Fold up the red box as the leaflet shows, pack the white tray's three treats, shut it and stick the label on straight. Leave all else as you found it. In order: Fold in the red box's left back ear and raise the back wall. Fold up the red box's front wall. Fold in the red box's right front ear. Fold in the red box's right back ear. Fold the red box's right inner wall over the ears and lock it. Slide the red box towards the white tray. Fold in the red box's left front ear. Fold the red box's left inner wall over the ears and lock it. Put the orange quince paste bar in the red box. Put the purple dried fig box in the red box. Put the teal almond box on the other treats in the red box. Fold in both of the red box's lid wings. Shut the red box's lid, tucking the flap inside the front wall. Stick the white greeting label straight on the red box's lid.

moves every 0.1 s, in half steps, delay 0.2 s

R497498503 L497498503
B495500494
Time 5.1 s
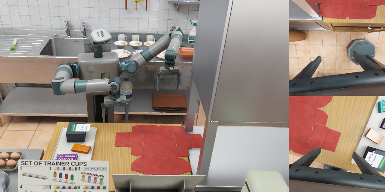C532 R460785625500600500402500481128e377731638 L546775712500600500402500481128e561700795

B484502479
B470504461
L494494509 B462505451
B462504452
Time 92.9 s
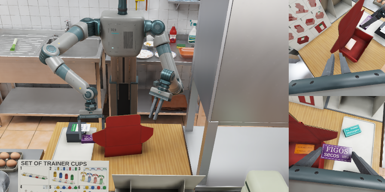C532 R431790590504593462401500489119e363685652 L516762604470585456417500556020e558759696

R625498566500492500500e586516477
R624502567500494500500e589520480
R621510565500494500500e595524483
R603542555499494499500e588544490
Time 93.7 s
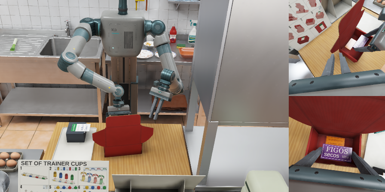C532 R469798609506593463402500482119e390692646 L517762604470585456417500556020e558759696

R497568503
R497532503500498500500
hold
hold
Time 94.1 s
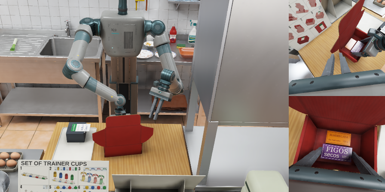C532 R471814610507593463402500482119e395705648 L517762604470585456417500556020e558759696

hold
hold
R497500503500500500510
hold
hold
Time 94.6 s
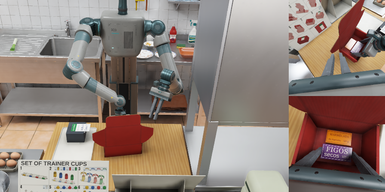C532 R471815610507593463402500481119e395706648 L517762604470585456417500556020e558759696

R497498500
R499472501
R499430501e489454489
R493390499e477424483
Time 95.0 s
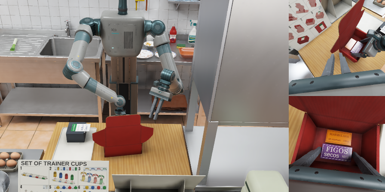C532 R471815610507593463402500481128e395707649 L517762604470585456417500556020e558759696

R483370495e466406484
R456384485500498500500
R425414471499494499500
R393450458499492499500
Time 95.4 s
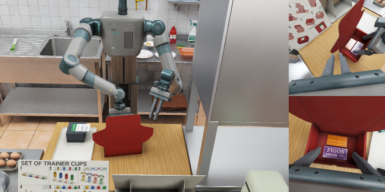C532 R469799609507593463402500481128e392696646 L517762604470585456417500556020e558759696

R378476451499490499500e397472520
R372490448497490500500e401476524
R372496448497490500500e407478527
R372498448496492499500e409484531
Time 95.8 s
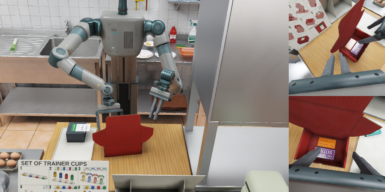C532 R453790602510592463403501476128e376687648 L517762604470585456417500556020e558759696

R373498450496492499500e416486532
R372498448496492499500e424488532
R371498450497490500500
R372498448497490500500
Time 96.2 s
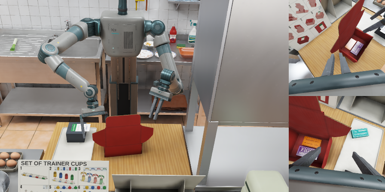C532 R431790593512591461404501471128e361684653 L517762604470585456417500556020e558759696

R373496447497490500500
R389496434496488499500
R417496414494484497500e496514501
R460498392494480497500e535528484
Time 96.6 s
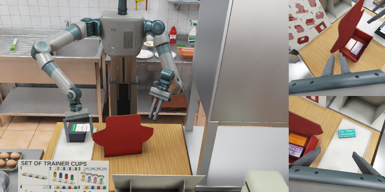C532 R410790584515591461406500465128e349682659 L516762604470585456417500556020e558759696

R504496378491478497500
R535502378491476497500
R548514388490478499500
R545536407493482499500
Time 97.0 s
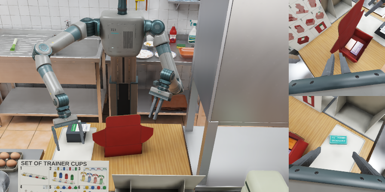C532 R403790566521589460411501455128e350685658 L516762604470585456417500556020e558759696

R533572440494488500500
R519594471
R510578496497498500500
R504542504
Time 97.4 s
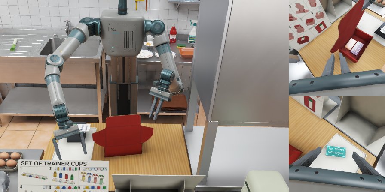C532 R409797550526588460416501446128e368700653 L516762604470585456417500556020e558759696

hold
hold
hold
hold
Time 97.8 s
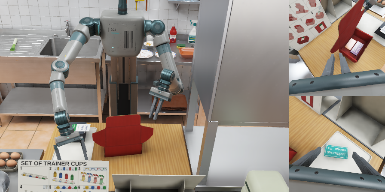C532 R410805550527587460416500445128e375710653 L516762604470585456417500556020e558759696

hold
R501526504
R501552504
R504562507e583560503
R503548508e574548502
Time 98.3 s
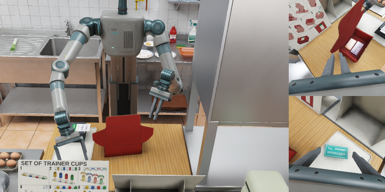C532 R410806550527587459416500445128e376710653 L516762604470585456417500556020e558759696

R502524507e550528501
Re533516501
hold
hold
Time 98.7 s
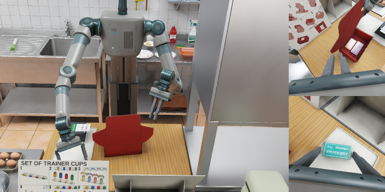C532 R411815550527588460416501445128e386718654 L517762604470585456417500556020e558759696

hold
R502496507500500500474
hold
R500494508
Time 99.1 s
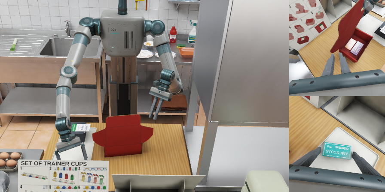C532 R410816550527587460416500445128e387719654 L516762604470585456417500556020e558759696

hold
hold
R499494507
R500488506500500500504
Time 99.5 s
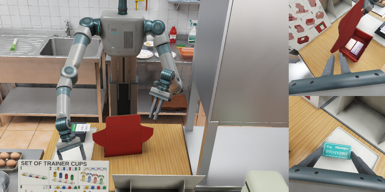C532 R411816550527588460416500445109e388719654 L517762604470585456417500556020e558759696

R502464507
R502436507
R499436510
R499456510
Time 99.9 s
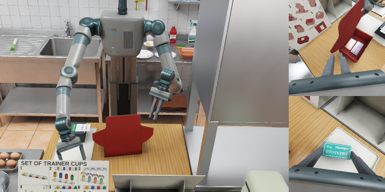C532 R411815549527588460416500445109e387718654 L516762604470585456417500556020e558759696

hold
hold
hold
hold
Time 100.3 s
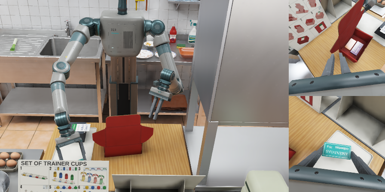C532 R410807550527588460416500445109e377711653 L516762604470585456417500556020e558759696

hold
hold
R499494507
R500494508
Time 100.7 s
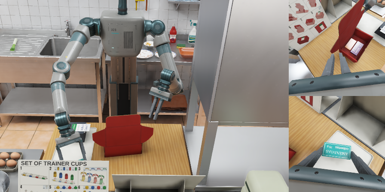C532 R410807550527588460416501445109e377711653 L516762604470585456417500556020e558759696

hold
hold
hold
R500448506
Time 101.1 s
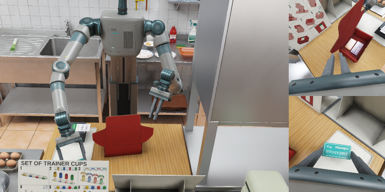C532 R410807550527588460416500445109e376711653 L516762604470585456417500556020e558759696

R497406511e446424492
R488392536499504501500
R480412567500508500500
R470446599500512500500
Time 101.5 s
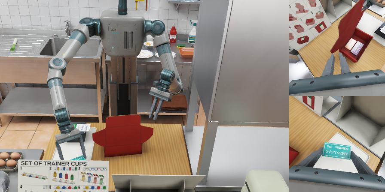C532 R410798550526587459416500446109e371706653 L516762604470585456417500556020e558759696

R465470622501514499500
R464490638503516497500e399450550
R463498642503518497500e398478560
R481500640503518500500e416498555
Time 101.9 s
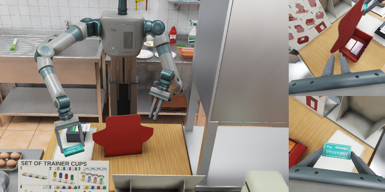C532 R405790566523587457412499452109e354688657 L516762604470585456417500556020e558759696

R508500633503520500500e436510546
R553496610500518500500e482522516
R595498575500516500500e525530485
R625498546500512500500e560530461
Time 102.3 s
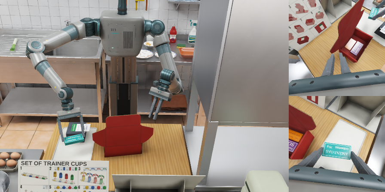C532 R403790588518588455408500462109e338685666 L516762604470585456417500556020e558759696

R639498529500510500500e585530446
R642498526500510500500e595530445
R643496525499510499500e602528446
R640496525499510499500e611530449
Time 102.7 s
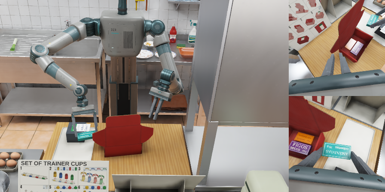C532 R423790596515588454405500469109e344689663 L516762604470585456417500556020e558759696

R640496525499510499500e615528453
R640496525500510500500e621530459
R640498525500510500500e628528463
R632514525500510500500e627536473
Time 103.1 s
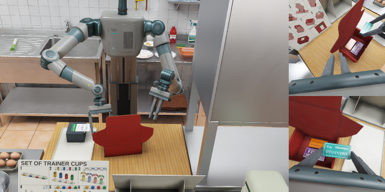C532 R446790599512587453403500475109e361694654 L516762604470585456417500556020e558759696

R619538521499510499500e623548483
R588572516e600566497
R551604511e571580510
R518604507
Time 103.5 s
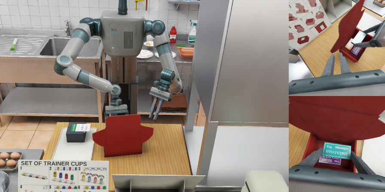C532 R468793603509588453402500481109e382699648 L517762604470585456417500556020e558759696

R501582504
R494546503
R496520501
hold
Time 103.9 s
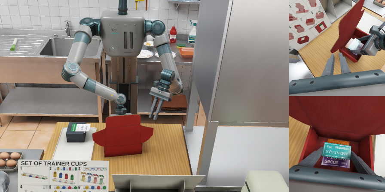C532 R473809603509587452402500481109e392711650 L517762604470585456417500556020e558759696

hold
hold
hold
hold
hold
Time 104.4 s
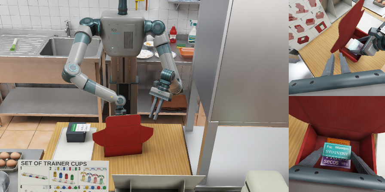C532 R472811603509587452402500481109e392713651 L517762604470585456417500556020e558759696

R497498500
R496498499
hold
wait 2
R499498501500502500510
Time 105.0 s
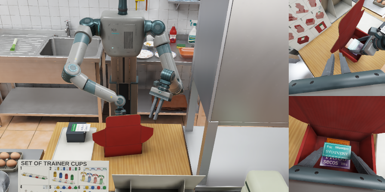C532 R472811603509587452402500481109e392713651 L517762604470585456417500556020e558759696

hold
hold
hold
R499478501500498500500
R496438501e487458487
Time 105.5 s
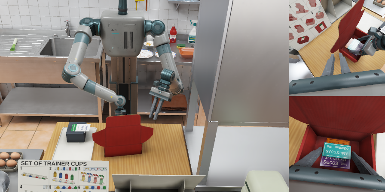C532 R472811603509587452402500482119e392713651 L517762604470585456417500556020e558759696

R487400496500492500500e467430482
R469386489500482500500e443414484
R449394481499470499500e415412493
R432408473499462499500e400418503
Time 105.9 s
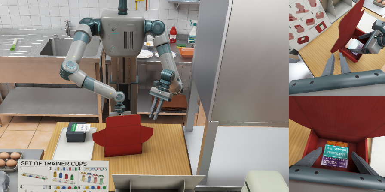C532 R471801602510587452402500479119e389708650 L517762604470585456417500556020e558759696

R423420470499458499500e398418510
R422424469499456499500e400418517
R422426469497454497484e406422523 L497498500500500500527
R422426469497454497500e414418525 L496498499
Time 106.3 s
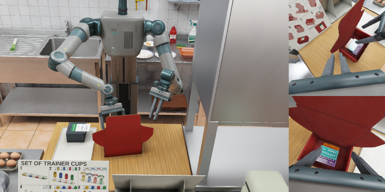C532 R460786598521587455409500459119e374694649 L516762604470585456417500556020e558759696

R422426472497454497500e424420527 L493498496500500500536
R420426470497454497500e433426529 L490498493e494498489
R420428470497454497500 L490498493500500500529e491496486
R423428470497456497500 L490496493
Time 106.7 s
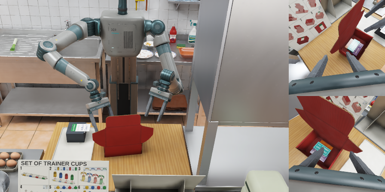C532 R447774592533586461423501436103e359680654 L516762603470585456417500556076e558759695

R435436476497460500500 L491498494
R459456488499474499500 L494498497
hold
R496494501500496500500
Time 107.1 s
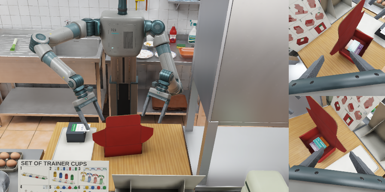C532 R435763587543585469441500419103e348671659 L514762602470585456417500556104e557758694

hold
hold
hold
hold
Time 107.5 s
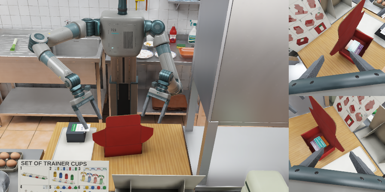C532 R433761587544585470444500417103e346671661 L514762602470585456417500556104e556758694

R501498504
R503500506 L500496506
hold
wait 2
R513528493 L487528487
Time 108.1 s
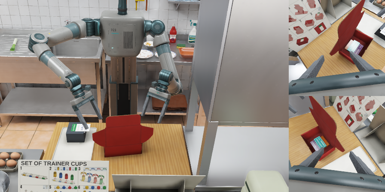C532 R434762587544585470444500417103e346671661 L514762602470585456417500556104e556758694

R525556483 L476556474
R535572478 L470574465
R535566478 L474566466
R528542497497504500500e534522483 L477542486497496500500
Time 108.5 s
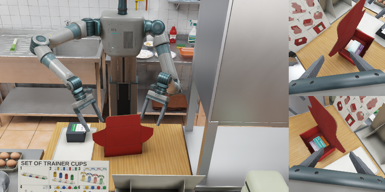C532 R436767585544585470444501417103e348674659 L511767600470585456417500556104e555759694

R521520515494510500460e522494488 L477520506494490500460
R516504529493518499460 L473504522493482499460
R518498537493528499460 L472498526493472499460
R527500535494534497460 L466500523492464500460
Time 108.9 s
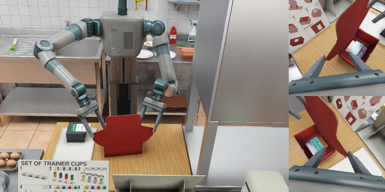C532 R440775584543585468441499419076e354679656 L508775597472584454415501553079e551762696

R520502525494542497460 L476502516494458500460
R516502518496546496490 L483502512493454502470
R512500514494548494494 L483502509494452503500
R513502515494550494484 L485502510493452502500
